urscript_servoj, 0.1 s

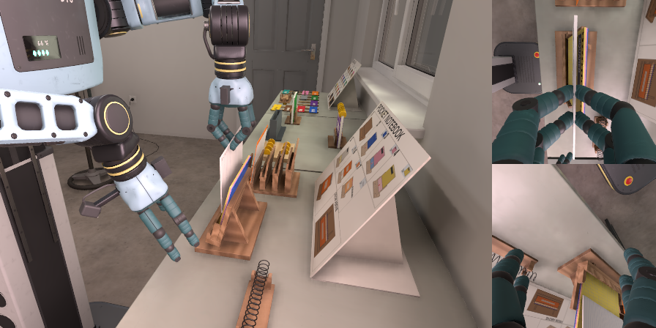R joints 73 56 -105 131 -131 57 127, 366 -106 111, 25 28 -93, -75 66 0, 112, tips 19 -66 131, 19 66 131, -19 66 131, -19 -66 131. L joints 102 26 -108 102 -83 80 74, 436 73 221, -1 9 -100, 100 1 0, 0, tips 19 6 129, 19 -5 129, -19 -5 130, -19 6 130. Torso joints 739. Base. Camera 603 -532 434, -20 90 -39, 97 23 1
servoj([1.2703, 0.9805, -1.8381, 2.2939, -2.2896, 0.9938, 2.2247]) # right
rq_move(0) # right
set_thumb([0.019, -0.066, 0.131]) # right
set_index([0.019, 0.066, 0.131]) # right
set_middle([-0.019, 0.066, 0.131]) # right
set_ring([-0.019, -0.066, 0.131]) # right
servoj([1.7816, 0.4481, -1.8807, 1.7835, -1.4481, 1.4039, 1.2984]) # left
rq_move(255) # left
set_thumb([0.019, 0.006, 0.129]) # left
set_index([0.019, -0.005, 0.129]) # left
set_middle([-0.019, -0.005, 0.130]) # left
set_ring([-0.019, 0.006, 0.130]) # left
set_torso([0.739])
set_base([0.000, 0.000, 0.0000])

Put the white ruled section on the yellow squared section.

servoj([1.7315, 0.4508, -1.9043, 1.7757, -1.4726, 1.3609, 1.2911]) # left
set_thumb([0.019, -0.019, 0.112]) # left
set_index([0.019, 0.030, 0.101]) # left
set_middle([-0.019, 0.031, 0.099]) # left
set_ring([-0.019, -0.031, 0.099]) # left
